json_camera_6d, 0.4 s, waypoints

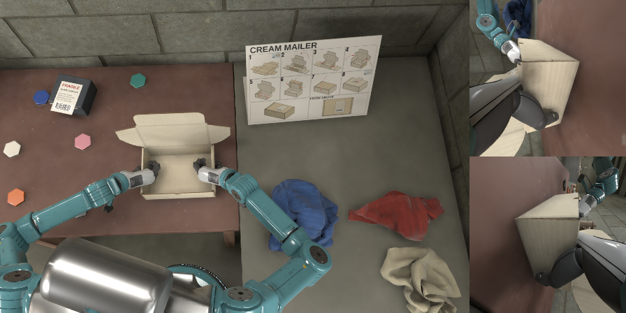R -81 25 1427, -3 -43 90, -100 1 -3, 29, tips 15 25 124, 21 69 126, 4 69 126. L -291 33 1419, -2 -42 91, -100 4 0, 10, tips 17 -32 123, 21 -58 123, 4 -57 124. Base. Camera 1384, 0 -32 -95
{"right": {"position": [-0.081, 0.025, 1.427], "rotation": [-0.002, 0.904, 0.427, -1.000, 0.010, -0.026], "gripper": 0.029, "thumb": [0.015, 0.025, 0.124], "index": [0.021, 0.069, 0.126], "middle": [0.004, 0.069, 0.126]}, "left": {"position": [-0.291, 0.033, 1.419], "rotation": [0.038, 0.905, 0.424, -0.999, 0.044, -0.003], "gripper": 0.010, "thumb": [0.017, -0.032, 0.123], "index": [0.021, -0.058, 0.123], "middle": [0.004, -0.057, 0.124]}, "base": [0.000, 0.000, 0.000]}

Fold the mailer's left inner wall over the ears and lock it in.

{"right": {"position": [-0.081, 0.026, 1.433], "rotation": [-0.005, 0.897, 0.442, -0.999, 0.010, -0.032], "gripper": 0.028, "thumb": [0.015, 0.026, 0.124], "index": [0.021, 0.069, 0.126], "middle": [0.004, 0.069, 0.126]}, "left": {"position": [-0.287, 0.036, 1.433], "rotation": [0.035, 0.896, 0.443, -0.999, 0.030, 0.019], "gripper": 0.016, "thumb": [0.016, -0.030, 0.123], "index": [0.021, -0.062, 0.123], "middle": [0.004, -0.061, 0.124]}, "base": [0.000, 0.000, 0.000]}
